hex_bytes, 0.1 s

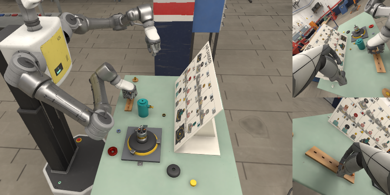R -134 882 996, 0 100 0, 99 0 -11, 0, tips 18 43 122, 19 57 124, 7 49 68, -11 46 60. L 3 676 1147, 0 100 0, -42 0 91, 14, tips 16 -29 122, 18 -72 124, 7 -47 80, -11 -43 72. Base. Camera 910, -3 66 75, 100 4 0

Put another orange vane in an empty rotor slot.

7D28137578018007C7FFF800800800800800800800800800800800800800800800800800800DD7800800800800800800800800800800800800800800800
